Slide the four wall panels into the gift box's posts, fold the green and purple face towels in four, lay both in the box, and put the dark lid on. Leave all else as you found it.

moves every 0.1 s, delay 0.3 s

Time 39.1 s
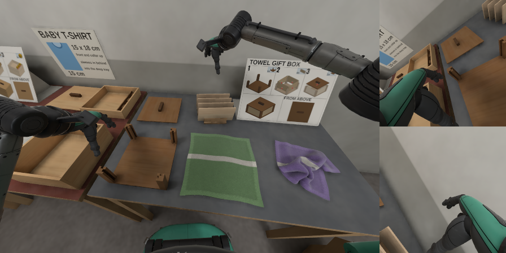C548 R528561399510596528474476593096t515488623i524605624m506606625r490540566l479539560e581526296 L426586315500600500505500400096t515512623i524395624m506394625r490460566l479461560e396590231 E497540

R505509491490508505500e498498501
R503505494493505503500
R502501497
hold
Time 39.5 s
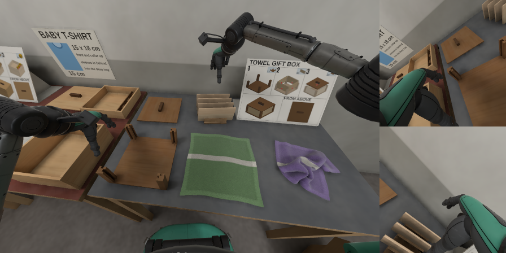C548 R531569392502600504494496600096t515488623i524605624m506606625r490540566l479539560e580527296 L426586315500600500505500400096t515512623i524395624m506394625r490460566l479461560e396590231 E497540

hold
R500500500
hold
R500504501t500505501i500491501m500494500 L497498501501502500500t500495501i500509501m500506500
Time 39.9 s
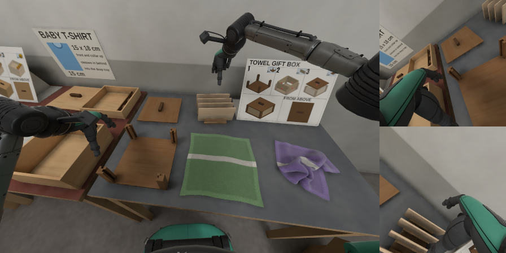C548 R532570391500600500497500600096t515488623i524605624m506606625r490540566l479539560e580526296 L426586315500600500505500400096t515512623i524395624m506394625r490460566l479461560e396590231 E497540

R500511505t500511501i500486501m500489500 L493494502501505499500t500489501i500514501m500511500
R501522510t500511501i500486500m500488500 L486490504502509499500t500489501i500514500m500512500
R501531516t500513500i500489500m500488500 L480486506503513499500t500487500i500511500m500512500
R502538518t500512500i500488500m500488500 L475484508504516499500t500488500i500512500m500512500
R502538519t500513500i500487500m500488500 L472481509504518498500t500487500i500513500m500512500
R502534515t500513500i500488500m500488500 L472481509504519498500t500487500i500512500m500512500
